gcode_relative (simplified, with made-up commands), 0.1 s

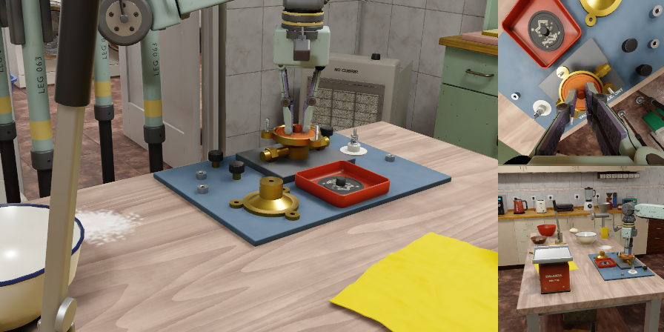R 675 55 82, 0 0 -100, -71 -70 0, 15. Camera 1341 -631 371, -70 61 -36, 65 76 2

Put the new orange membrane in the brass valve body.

G91 G1 X0.0 Y0.0 Z0.0 A0.0 B0.0 C0.0 S27.5
